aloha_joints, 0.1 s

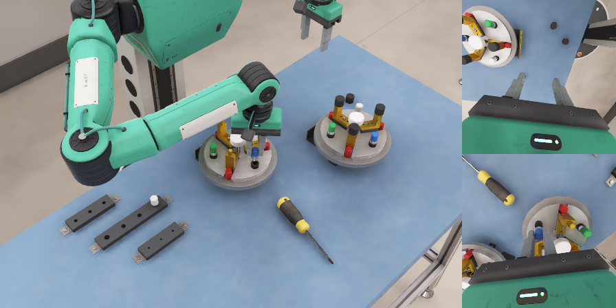R joints 84 37 -81 115 -92 97 -57, 502 -119 135, 0 0 -100, -71 -71 0, 17. L joints 121 50 -101 132 -67 86 -10, 395 181 246, 0 -1 -100, -100 0 0, 56. Torso joints 623. Base. Camera 1135 -741 1116, -50 43 -75, 66 75 0
[2.113, 0.871, -1.769, 2.308, -1.171, 1.499, -0.180, 0.51, 1.459, 0.643, -1.408, 2.010, -1.614, 1.692, -1.001, 0.15, 0.623, 0.000, 0.000, 0.000]

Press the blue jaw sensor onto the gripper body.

[2.113, 0.871, -1.768, 2.308, -1.171, 1.499, -0.180, 0.51, 1.455, 0.643, -1.411, 2.011, -1.620, 1.688, -1.001, 0.00, 0.623, 0.000, 0.000, 0.000]
